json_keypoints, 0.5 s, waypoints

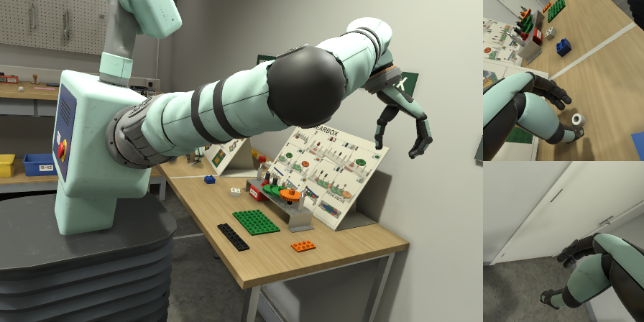R 449 -460 343, 0 0 -100, 51 -86 0, 46, tips 13 10 105, 20 68 106, 5 69 106. L 461 391 30, 0 0 -100, -27 96 0, 33, tips 13 -16 105, 20 -62 105, 6 -63 105. Base. Camera -141 -779 466, 56 77 -30, 82 -55 13
{"right": {"points": [448.9, -459.4, 462.9, 432.0, -431.5, 342.9, 465.5, -488.2, 343.0], "thumb": [12.9, 10.1, 104.5], "index": [20.1, 68.3, 105.5], "middle": [5.5, 68.9, 105.6]}, "left": {"points": [461.2, 390.9, 150.4, 454.2, 416.4, 30.4, 468.5, 365.0, 30.5], "thumb": [12.9, -16.2, 104.6], "index": [20.0, -61.5, 105.2], "middle": [5.6, -62.7, 104.9]}, "base": [0.0, 0.0, 0.000]}

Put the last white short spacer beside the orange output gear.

{"right": {"points": [449.0, -459.5, 462.9, 432.1, -431.5, 342.8, 465.7, -488.3, 343.0], "thumb": [12.9, 10.4, 104.5], "index": [20.0, 68.1, 105.5], "middle": [5.5, 69.0, 105.6]}, "left": {"points": [461.2, 390.8, 133.9, 456.1, 409.3, 13.9, 466.2, 371.9, 13.9], "thumb": [13.0, -23.4, 104.6], "index": [20.0, -52.1, 105.2], "middle": [5.5, -55.0, 105.0]}, "base": [-0.1, 0.1, 0.000]}
